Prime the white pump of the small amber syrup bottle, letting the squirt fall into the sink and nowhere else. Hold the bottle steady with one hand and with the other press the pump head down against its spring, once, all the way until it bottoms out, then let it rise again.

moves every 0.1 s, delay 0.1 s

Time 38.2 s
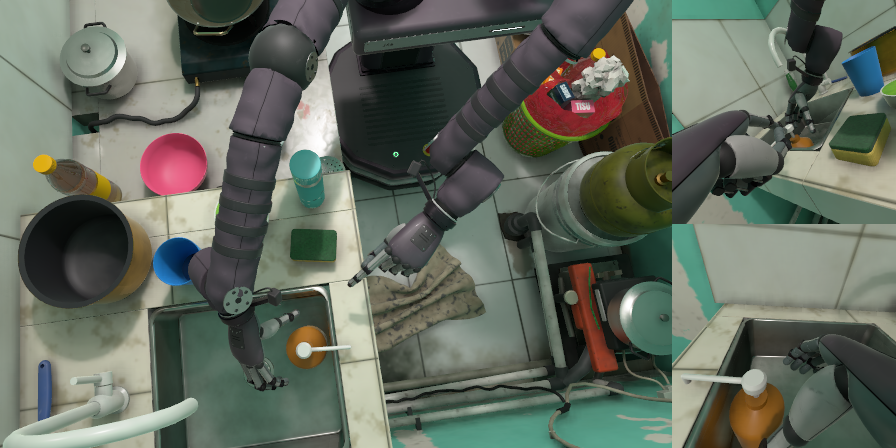C579 R471732232551586490481500402114t515476637i521609641m504609641r487610636l472611618e477647339 L516721273459587473553547570000t534412606i530382640m506468567r491471561l479470556e588618358

R506508500 L500498501
R512518499500499501500 L500497500500500499500
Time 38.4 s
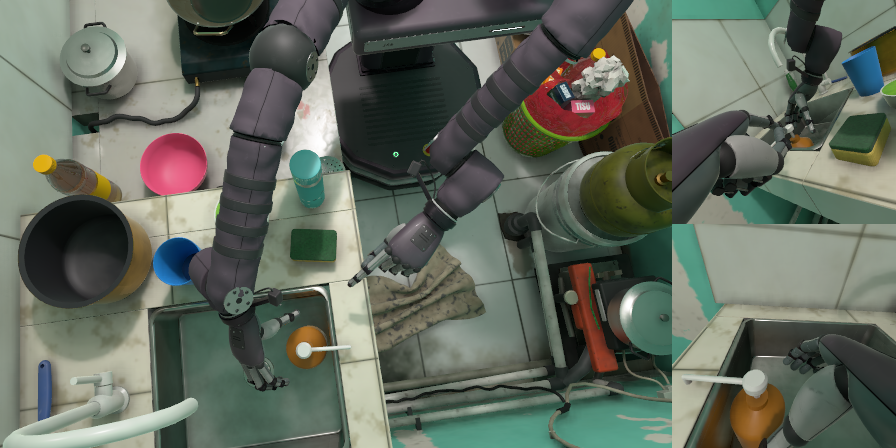C579 R471732232551586490481500402114t515476637i521609641m504609641r487610636l472611618e477647339 L516721273459587473553547570000t534412606i530382640m506468567r491471561l479470556e588618358

R518528499 L499497500
R520530498500499502500 L499497500
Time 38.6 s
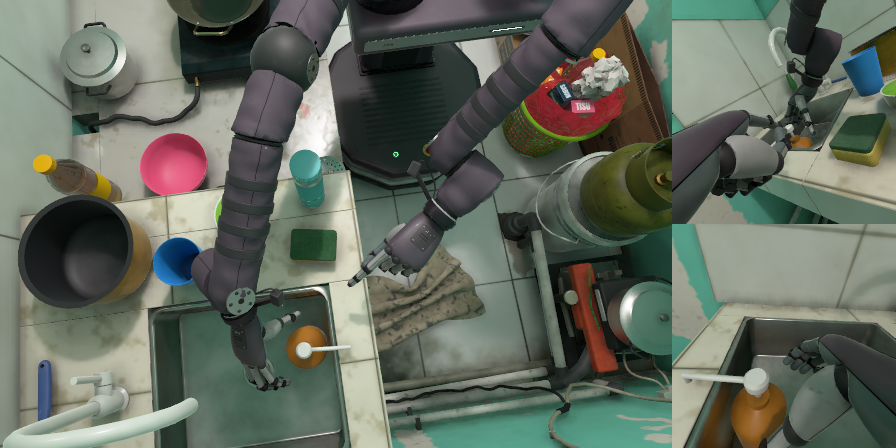C579 R472735232550586491482500402114t515476637i521609641m504609641r487610636l472611618e478648339 L516720273459587473554547570000t534412606i530382640m506468567r491471561l479470556e588618358

R518527498500499501500 L499497501
R516522499t500505502i500494500m500494500r500494500l501496502 L499497501500499499500
